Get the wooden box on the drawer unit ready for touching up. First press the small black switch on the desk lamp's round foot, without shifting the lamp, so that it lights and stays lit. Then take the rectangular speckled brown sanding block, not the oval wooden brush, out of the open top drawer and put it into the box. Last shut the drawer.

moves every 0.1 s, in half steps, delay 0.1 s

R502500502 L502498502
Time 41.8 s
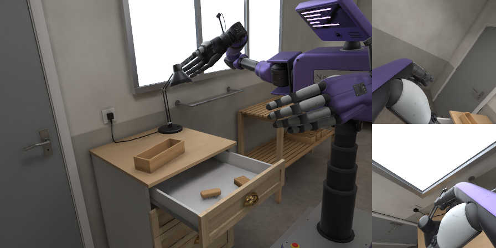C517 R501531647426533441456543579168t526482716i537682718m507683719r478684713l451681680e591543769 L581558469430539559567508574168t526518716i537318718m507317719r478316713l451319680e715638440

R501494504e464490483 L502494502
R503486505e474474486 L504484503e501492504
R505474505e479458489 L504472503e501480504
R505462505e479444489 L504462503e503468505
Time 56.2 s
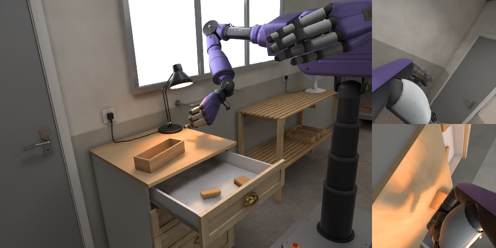C517 R494622631409540513498527404000t537577640i530584718m511576630r483570616l462568604e553492741 L581508469430539559567507574168t526518716i537318718m507317719r478316713l451319680e718587442

R528506448489496508500
R528502448487496508500
R533500444487496508500e537646520
R535500441487496508500e530638502
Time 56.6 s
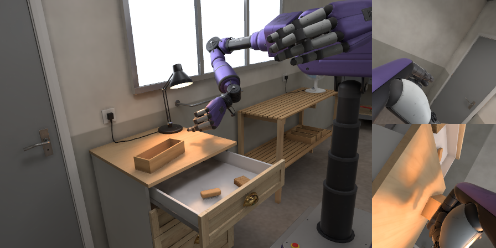C517 R499623620407535511496521402000t537577640i530584718m511576630r483570616l462568604e557519747 L581508469430539560567507574168t526518716i537318718m507317719r478316713l451319680e718587442

R539502431487498508500e523644483
R543506428487500506500e523650469
R547504426487500506500e528650460
R551504427487502504500e534650450
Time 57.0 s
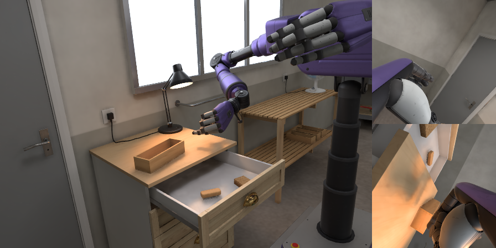C517 R507624605405530509494512401000t537577640i530584718m511576630r483570616l462568604e563547745 L580508469430539559567507574168t526518716i537318718m507317719r478316713l451319680e718587442

R551500427487504504500e537644441
R553502427488504502500e539636429
R553500427490506500500e538630419
R555502427490506499500e538622409
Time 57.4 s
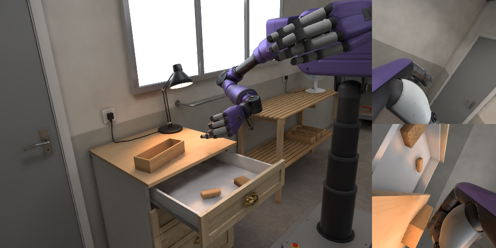C517 R518625589405529512488504401000t537577640i530584718m511576630r483570616l462568604e572577734 L581508469430540559567507574168t526518716i537318718m507317719r478316713l451319680e718587442

R555500427490508497500e537612400
R555502427493510495500e537604390
R553500427493510493500e538594382
R553498427493512491500e539586376
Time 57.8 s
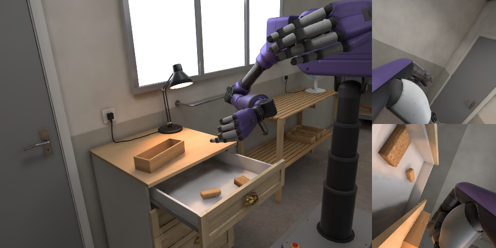C517 R530625573407532519480499402000t537577640i530584718m511576630r483570616l462568604e582602715 L581508469430540559567508574168t526518716i537318718m507317719r478316713l451319680e718587442

R553496427496512487500e538576368
R554494425496512483500e537566360
R550494425495514479500e536556354
R547490426496514473500e537544350
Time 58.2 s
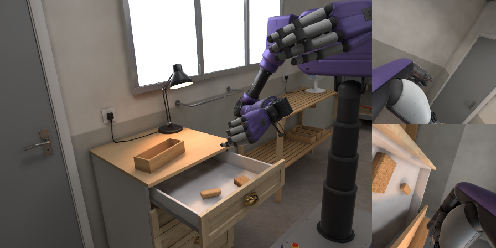C517 R541625558414542528469498405000t537577640i530584718m511576630r483570616l462568604e592619688 L581508469430540559567508574168t526518716i537318718m507317719r478316713l451319680e718587442

R545488430497512467500e534530353
R538488437495510465500e511510372
R528492450493508465500e498500394
R518494462491506464500e502498419
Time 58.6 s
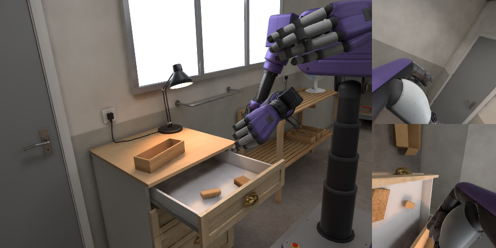C517 R551625543429561535460505409000t537577640i530584718m511576630r483570616l462568604e600626658 L581508469430539559567508574168t526518716i537318718m507317719r478316713l451319680e718587442

R512498472489502464500
R509498479487500464500
R508502487487500466500
R503506494485500467500e487494494
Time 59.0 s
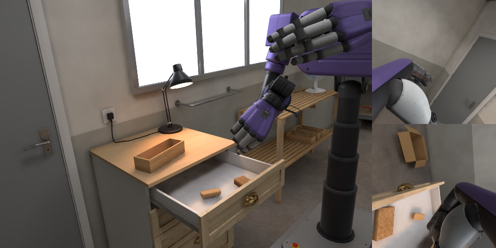C517 R555626537450581532461511409000t537577640i530584718m511576630r483570616l462568604e602627645 L581508469430539559567508574168t526518716i537318718m507317719r478316713l451319680e718587442

R502510502482500469500e472492512
R500510510482500469500e481496521
R504514515482500469500e485496532
R505516519480500469500e485496546
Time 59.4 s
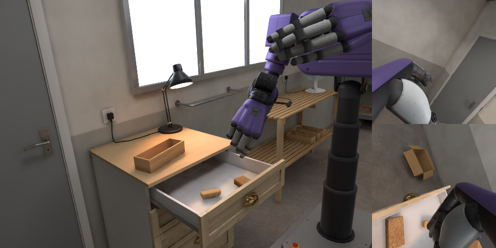C517 R557630536472593522464511407000t537577640i530584718m511576630r483570616l462568604e600626646 L580508469430539559567508574168t526518716i537318718m507317719r478316713l451319680e718587442

R509522524478500468500e506506552
R510526530478500470500
R515532533476502474500
R519540535473504476500
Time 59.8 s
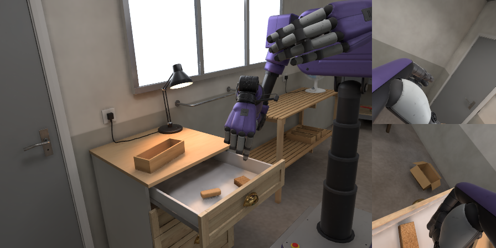C517 R560635540495600507468505405000t537577640i530584718m511576630r483570616l462568604e602628659 L580508469430539559567508574168t526518716i537318718m507317719r478316713l451319680e718587442

R523548538473506478500
R529554539470506481500
R533556537472508484500
R533552535475510488500
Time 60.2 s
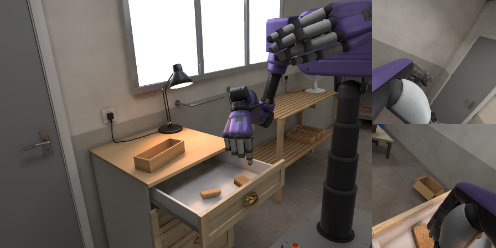C517 R567645545513598485466491406000t537577640i530584718m511576630r483570616l462568604e620631678 L580508469430539560567507574168t526518716i537318718m507317719r478316713l451319680e718587442

R532546529479510491500e590500544
R527538522485510494500e571500525
R520528515490508497500e541500512
R509514509496504499500e511502496
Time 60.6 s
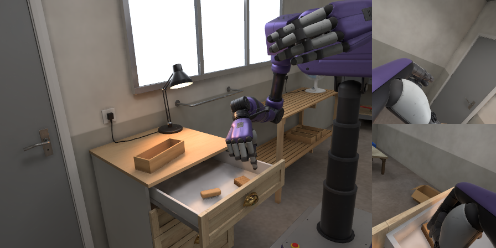C517 R573653549518594470459479411000t537577640i530584718m511576630r483570616l462568604e641631692 L581508469430539560567508574168t526518716i537318718m507317719r478316713l451319680e718587442

hold
hold
hold
hold
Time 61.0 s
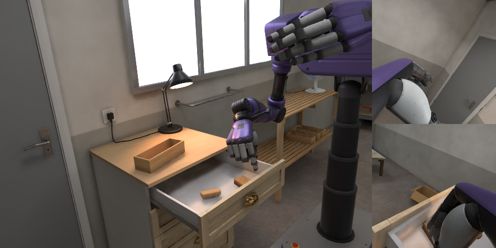C517 R573654550518593469458478412000t537577640i530584718m511576630r483570616l462568604e645630694 L581508469430539559567508574168t526518716i537318718m507317719r478316713l451319680e718587442

hold
R504500499
R504502499
hold
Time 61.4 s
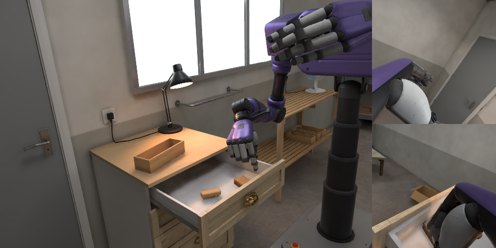C517 R574654550518593469458479412000t537577640i530584718m511576630r483570616l462568604e644630694 L581508469430539559567508574168t526518716i537318718m507317719r478316713l451319680e718587442

hold
R502502500
R505520495
R508542487e474500498
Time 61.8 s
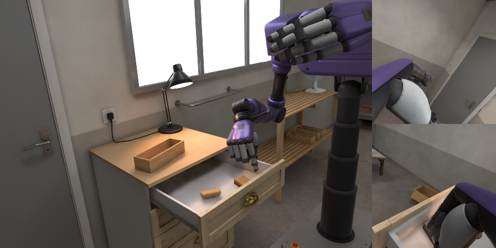C517 R574655549518593469458479412000t537577640i530584718m511576630r483570616l462568604e644630694 L581508469430539559567508574168t526518716i537318718m507317719r478316713l451319680e718587442

R511556483e464496511
R508560485
R506552485
R500542484
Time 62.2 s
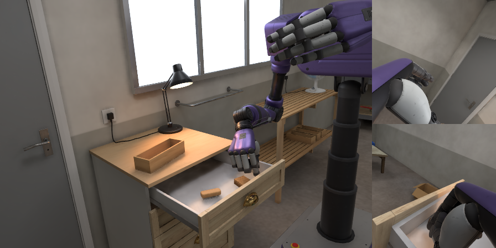C517 R575667546519594470459480411000t537577640i530584718m511576630r483570616l462568604e642629696 L580508469430539559567508574168t526518716i537318718m507317719r478316713l451319680e718587442

R488522484
R474508484 L502498502
R463498488
R458498494i500499500
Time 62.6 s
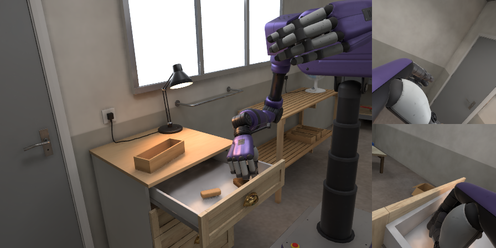C517 R571672542519593469459479411000t537577640i530584718m511576630r483570616l462568604e640630694 L581508469430539559567508574168t526518716i537318718m507317719r478316713l451319680e718587442

R456496497
R456498499
R460498500e460502470
R466494499e464504468
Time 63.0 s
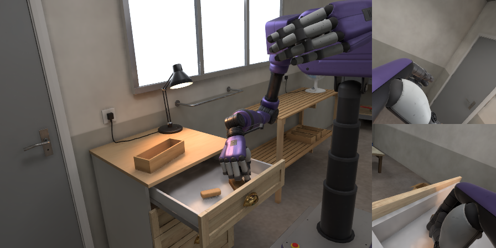C517 R562672541519593469459479411000t537577640i530582717m511576630r483570616l462568604e632630691 L581508469430539559567508574168t526518716i537318718m507317719r478316713l451319680e718587442

R488476500501498504500e471502475
R506456503504496511500
R507444505508492517500
R499444510513488522500
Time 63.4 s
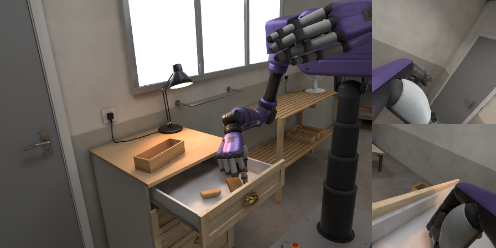C517 R559666541515595471462479410000t537577640i530582717m511576630r483570616l462568604e628630690 L580508469430539559567508574168t526518716i537318718m507317719r478316713l451319680e718587442

R488450514515484524500
R483458516516480527500
R486466512516480527500
R493474507517480525500
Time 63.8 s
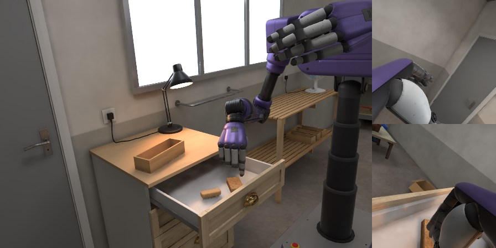C517 R555656544498599483477483404000t537577640i530582717m511576630r483570616l462568604e618628691 L580508469430539559567508574168t526518716i537318718m507317719r478316713l451319680e718587442

R497482504517480525500
R497484506515482524500e447490476
R499486506513484522500e457492475
R499486504509486518500
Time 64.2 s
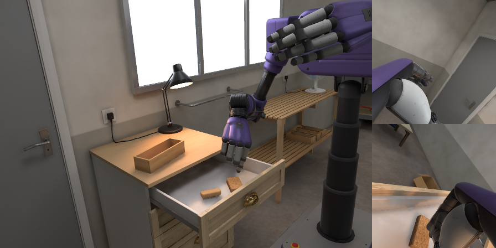C517 R553652546480598493492492401000t537577640i530582717m511576630r483570616l462568604e607625691 L581508469430539559567508574168t526518716i537318718m507317719r478316713l451319680e718587442

R499490504508490513500
R499494504507492509500
hold
hold
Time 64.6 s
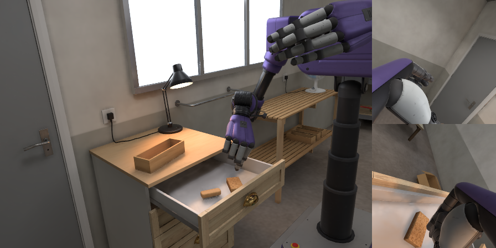C517 R551650547470595498500498400000t537577640i530582717m511576630r483570616l462568604e602623690 L581508469430539559567508574168t526518716i537318718m507317719r478316713l451319680e718587442

hold
hold
Rt500501503i499507502
Rt498498530i496531507
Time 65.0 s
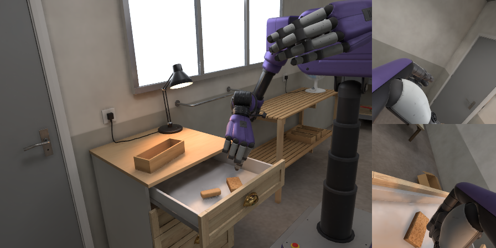C517 R551650547471596498500497400000t537577640i530582717m511576630r483570616l462568604e602623690 L581508469430539559567508574168t526518716i537318718m507317719r478316713l451319680e718587442

Rt494469566i494564507
Rt491421569i496579501l501500500
Rt493417539i498567493
Rt497444506i502538492l501501500
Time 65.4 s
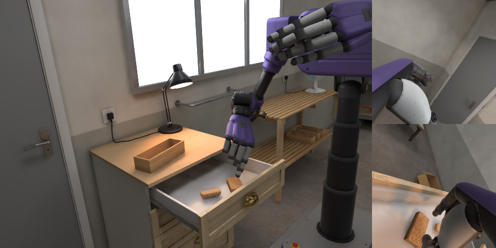C517 R551651547471596498500497400071t528520719i525657724m511576630r483570616l462568604e602623690 L581508469430539559567508574168t526518716i537318718m507317719r478316713l451319680e718587442

Rt499478496i502515496
Rt499491498
R502498500i500501500
hold
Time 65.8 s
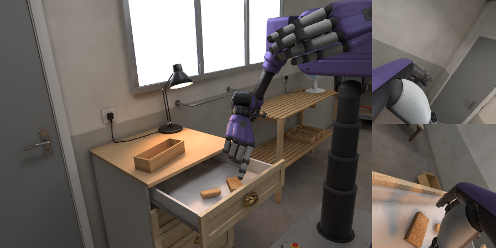C517 R552650547471596497500497400122t526482716i527682717m511576630r483570616l462569604e602623690 L581508469430539559567508574168t526518716i537318718m507317719r478316713l451319680e718587442

hold
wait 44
R500508500500498498500t501508502i500498501
R497518495499496496500t501516502i500490502
R491528493499496496500t500516501i499488502
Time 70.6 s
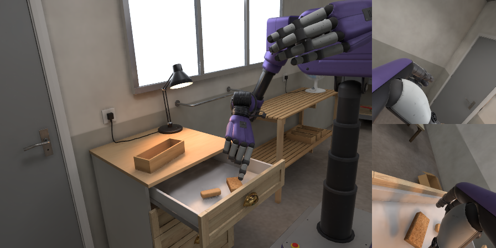C517 R551652546472596497501497400115t526487717i527680718m511576630r483570616l462569604e601623690 L581508469430539559567508574168t526518716i537318718m507317719r478316713l451319680e718587442

R489532492499496494500i500489500
R489536490497494491500
R489536490497494493500i500499497
R491538493497498495500t500504501i500504500m500500499r500500499
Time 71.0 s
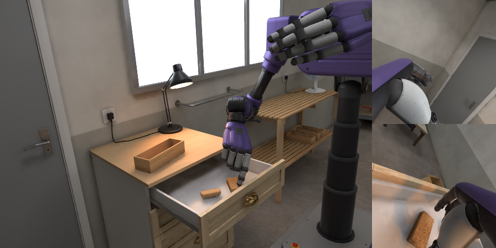C517 R549660544477597496505498400094t526500718i527664720m511576630r483570616l462569604e599622689 L581508469430539559567508574168t526518716i537318718m507317719r478316713l451319680e718587442

R494538497t500501500i499500500e504506484
R498536500496500499500t500499500i500498500e508508487
R500530502e506506487
R500522502m500500501
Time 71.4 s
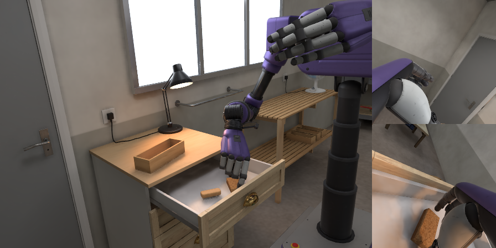C517 R548668543479598496506497400094t526500718i526664720m511576629r483570615l462569604e600622689 L581508469430539559567508574168t526518716i537318718m507317719r478316713l451319680e718587442

R500516502
hold
hold
hold
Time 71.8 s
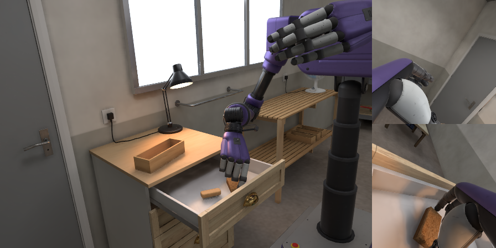C517 R548671543479598495506497400094t526500718i526664720m511576630r483570615l462569604e601623690 L581508469430539559567508574168t526518716i537318718m507317719r478316713l451319680e718587442

hold
Rt501503500i500497500
Rt501504500
Ri500497500
Rt500505500i500496500
Rt500505500
Rt501506500i500496500
Rt501506500i500496499
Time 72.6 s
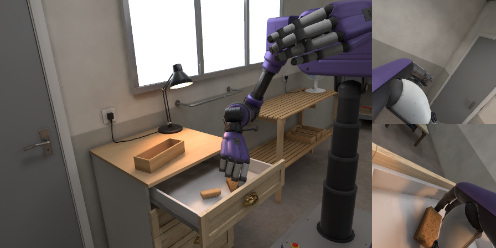C517 R548671543478598496506497400088t525503717i526657720m511576630r483570615l462569604e601623690 L581508469430539559567508574168t526518716i537318718m507317719r478316713l451319680e718587442

Rt501507501i500496500
R502502500t501507500i500495500
Ri500494500
Rt501506500
Rt501507501i500495500
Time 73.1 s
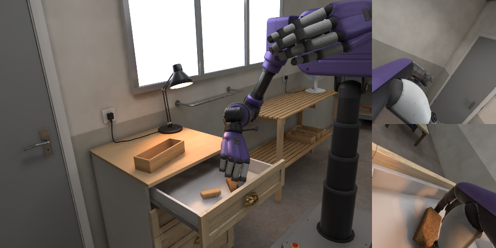C517 R547671543478598496506497400079t525507717i526649719m511576630r483570615l462569604e601623690 L581508469430539559567508574168t526518716i537318718m507317719r478316713l451319680e718587442

Ri500494500
hold
Rt501505500i500495500
Rt501503500i500498500m500500499
Rt501507500i500495500m500500496r500501497l501500498
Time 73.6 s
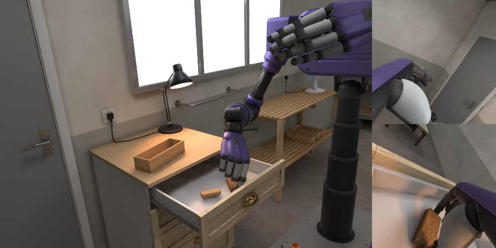C517 R547671543478598496506497400074t525509718i526643719m511576630r483570615l462569604e601623689 L581508469430539559567508574168t526518716i537318718m507317719r478316713l451319680e718587442

Rt502511501i501492500m500499494r500500495l501501496
Rm500499494r500500495l502501496
Rt502512500i501492499m500500494r500500495l501501496
Rm500500494r500501495l501501496
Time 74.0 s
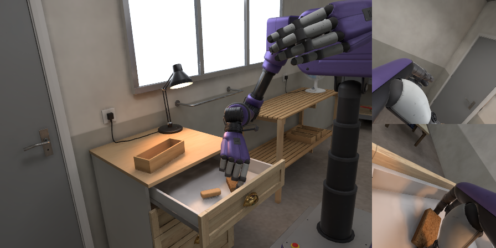C517 R547671543478598496506497400073t525510718i527642719m511576623r483570610l463570599e601623690 L581508469430539559567508574168t526518716i537318718m507317719r478316713l451319680e718587442

Ri500492500m500500495r500501495l500501496
Rm500500495r500501495l500501496
Rm500500495r499501495l500501496
Rm500501495r499501495l500501496e514512474
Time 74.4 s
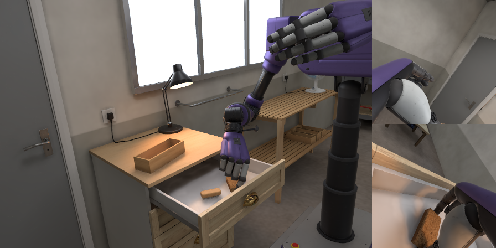C517 R547671543478598496506497400073t525510717i526642720m511576616r483571604l462571594e601623690 L581508469430539559567508574168t526518716i537318718m507317719r478316713l451319680e718587442

Re534522461
Rm500502497r500502497l500501497e544526452
Re544526450
Rm500501498r500503499e542524448
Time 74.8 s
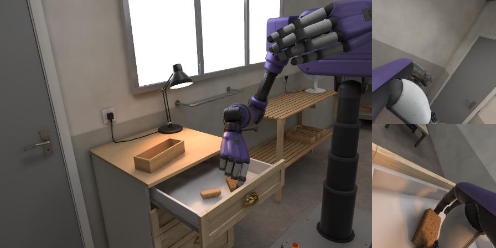C517 R547670543479598495506496400074t525510717i526642720m511578611r483573599l462573590e608626686 L581508469430539559567508574168t526518716i537318718m507317719r478316713l451319680e718587442

Re543522446
Re543520444
Re541518441
Re537514445
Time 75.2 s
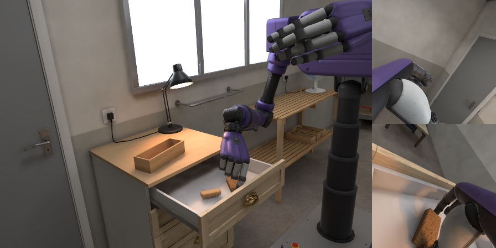C517 R547670543479598495506496400074t525510717i526641720m511578610r483575598l461573589e618631678 L581508469430539559567508574168t526518716i537318718m507317719r478316713l451319680e718587442

hold
hold
hold
R502480502e468494497
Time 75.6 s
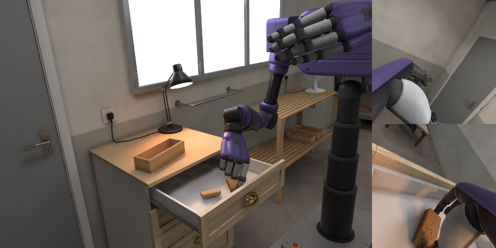C517 R547671543479598496506497400074t525510717i526642720m511578610r483575598l461573589e624633673 L581508469430539559567508574168t526518716i537318718m507317719r478316713l451319680e718587442

R499454504e442488508
R495424503e436486494
R493410505498500500500e443488475
R489406504499506506500e456492467
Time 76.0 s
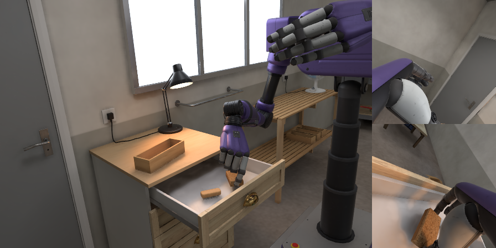C517 R547659543478597494505496400073t526511717i526642720m511578610r483575598l461573589e618631676 L580508469430539559567508574168t526518716i537318718m507317719r478316713l451319680e718587442

R481410503498512512500e469496463
R473418502497516520500e483500463
R469426501498520526500e495504463
R467430501498522530500t500511500r499501499e502504462
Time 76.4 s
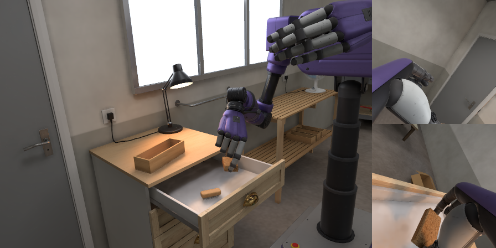C517 R541641544466594495496493400073t526511717i526642720m511578610r483575598l461573589e615630673 L581508469430539559567508574168t526518716i537318718m507317719r478316713l451319680e718587442

R465430501498522530500e504504462
R461434502496522530500e502504462
R455440503496522530500e497502469
R448446506497520532500e471494492
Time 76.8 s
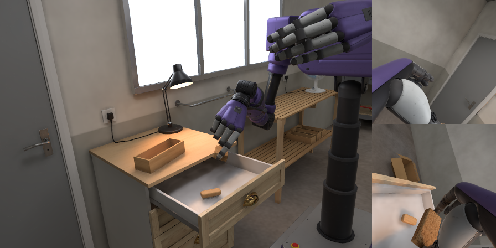C517 R531627544448585500481488403073t526511717i526642720m511578610r482575598l461573589e618632668 L581508469430539559567508574168t526518716i537318718m507317719r478316713l451319680e718587442

R440452509498520530500e458490498
R423456515496518512500e442486471
R406460520497514491500
R395464525497512481500
